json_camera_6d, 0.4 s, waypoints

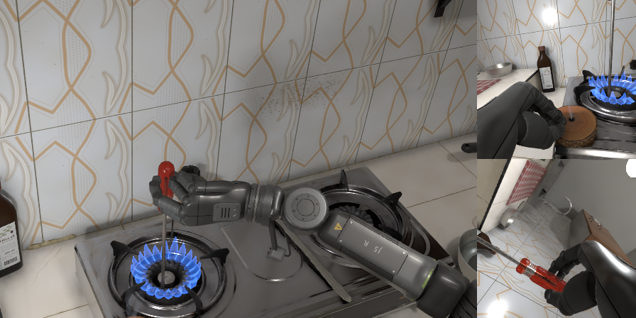R -112 36 1123, -70 -48 53, -71 38 -59, 17, tips 15 31 124, 25 63 125, 6 63 125, -10 43 56, -22 41 51. L -178 311 1162, 3 20 98, 70 70 -16, 0, tips 14 -42 123, 22 -51 126, 4 -50 125, -13 -51 122, -28 -53 109. Base. Camera 1016, 9 -77 -63
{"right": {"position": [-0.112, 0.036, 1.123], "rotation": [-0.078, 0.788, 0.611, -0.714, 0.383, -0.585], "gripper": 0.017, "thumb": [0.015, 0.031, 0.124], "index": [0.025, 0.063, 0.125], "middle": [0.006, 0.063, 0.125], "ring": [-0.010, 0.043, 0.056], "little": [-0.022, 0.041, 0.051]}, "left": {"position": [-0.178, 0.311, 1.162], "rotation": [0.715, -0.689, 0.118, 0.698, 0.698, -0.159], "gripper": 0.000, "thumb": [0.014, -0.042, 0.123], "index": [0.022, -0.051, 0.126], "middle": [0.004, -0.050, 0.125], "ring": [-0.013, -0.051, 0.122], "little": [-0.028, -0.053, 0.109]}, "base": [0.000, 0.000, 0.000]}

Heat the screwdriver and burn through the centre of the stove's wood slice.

{"right": {"position": [-0.113, 0.033, 1.114], "rotation": [-0.077, 0.788, 0.611, -0.714, 0.383, -0.585], "gripper": 0.002, "thumb": [0.018, 0.055, 0.115], "index": [0.022, 0.051, 0.121], "middle": [0.005, 0.051, 0.121], "ring": [-0.010, 0.043, 0.056], "little": [-0.022, 0.041, 0.051]}, "left": {"position": [-0.178, 0.314, 1.165], "rotation": [0.715, -0.689, 0.118, 0.698, 0.698, -0.159], "gripper": 0.000, "thumb": [0.015, -0.045, 0.123], "index": [0.021, -0.048, 0.125], "middle": [0.004, -0.049, 0.125], "ring": [-0.013, -0.051, 0.122], "little": [-0.028, -0.053, 0.109]}, "base": [0.000, 0.000, 0.000]}
